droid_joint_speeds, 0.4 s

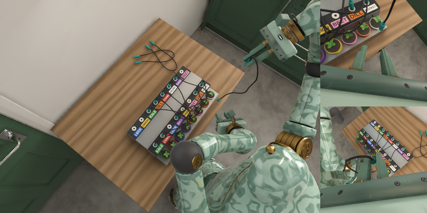R joints 139 52 -68 86 -87 119 -55, 442 -209 461, 20 67 -72, 96 -28 0, 12. L joints 142 -12 -102 119 -135 77 93, 365 -161 137, 59 -38 -71, -53 -85 1, 30. Torso joints 225. Base. Camera 364 261 1030, 22 -24 -95, -63 -77 5

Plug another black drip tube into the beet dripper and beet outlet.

[0.00, 0.00, 0.00, 0.00, 0.00, 0.00, 0.00, 1.00, -0.05, -0.04, -0.06, -0.02, -0.07, -0.01, 0.04, 0.73, 0.000, 0.000, 0.000, 0.000]
